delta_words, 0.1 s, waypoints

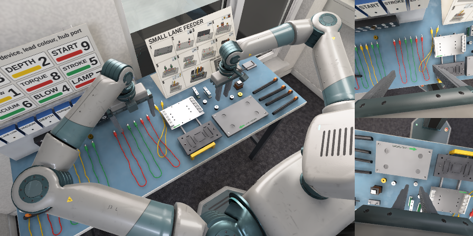R 178 801 613, 1 100 0, -87 1 -50, 36. L -187 690 418, 0 100 0, 87 0 50, 128. Base. Camera 1775, -4 85 52, 100 4 0

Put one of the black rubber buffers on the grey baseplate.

R left 16 down 60 away 4 tipaway 0 L right 0 B501501500
